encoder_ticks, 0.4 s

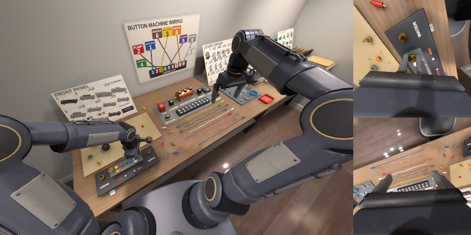R joints 25 2 19 82 -21 94 -8, 381 -367 355, 0 0 -100, 0 100 0, 110. L joints -20 31 2 119 -30 42 119, 369 93 83, 0 0 -100, -95 30 0, 21. Torso joints 493. Base. Camera 46 -25 704, 62 -20 -75, -31 -95 0
2334,2071,2261,2980,1814,3113,1955,110,1816,2398,2068,3400,1708,2527,3398,21,493,0,0,2048

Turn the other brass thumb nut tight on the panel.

2334,2070,2261,2980,1814,3113,1955,110,1929,2405,2206,3400,1621,2564,2905,0,493,0,0,2048
